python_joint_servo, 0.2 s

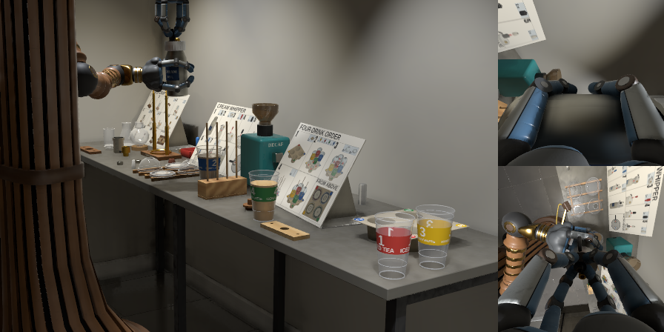R joints 18 120 -101 112 115 -71 156, 538 63 573, 0 0 -100, 34 -94 1, 18, tips 0 -20 179, 18 0 178, 0 18 178, -20 0 178. L joints 76 -45 -47 128 60 -86 137, 570 0 422, 71 -70 2, 48 51 71, 39, tips 0 32 174, 25 2 173, -3 -26 173, -25 -2 172. Torso joints 547. Base. Camera -1282 -1994 604, 72 66 -19, 68 -74 1
right.servo_j([0.320, 2.092, -1.764, 1.947, 2.005, -1.231, 2.726])
right.gripper.move(0.018)
right.move_thumb(0.000, -0.020, 0.179)
right.move_index(0.018, 0.000, 0.178)
right.move_middle(0.000, 0.018, 0.178)
right.move_ring(-0.020, 0.000, 0.178)
left.servo_j([1.332, -0.790, -0.824, 2.235, 1.043, -1.496, 2.398])
left.gripper.move(0.039)
left.move_thumb(0.000, 0.032, 0.174)
left.move_index(0.025, 0.002, 0.173)
left.move_middle(-0.003, -0.026, 0.173)
left.move_ring(-0.025, -0.002, 0.172)
torso.move(0.547)
base.move(0.000, 0.000, 0.000)

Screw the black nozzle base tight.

right.servo_j([0.319, 2.094, -1.767, 1.945, 2.009, -1.230, 2.762])
right.gripper.move(0.003)
right.move_thumb(0.000, -0.004, 0.170)
right.move_index(-0.004, 0.000, 0.166)
right.move_middle(-0.003, -0.004, 0.164)
right.move_ring(0.002, -0.001, 0.165)
left.servo_j([1.334, -0.788, -0.829, 2.239, 1.033, -1.500, 2.414])
left.gripper.move(0.024)
left.move_thumb(-0.001, 0.007, 0.161)
left.move_index(0.008, -0.016, 0.165)
left.move_middle(0.017, -0.008, 0.164)
left.move_ring(-0.010, 0.018, 0.165)
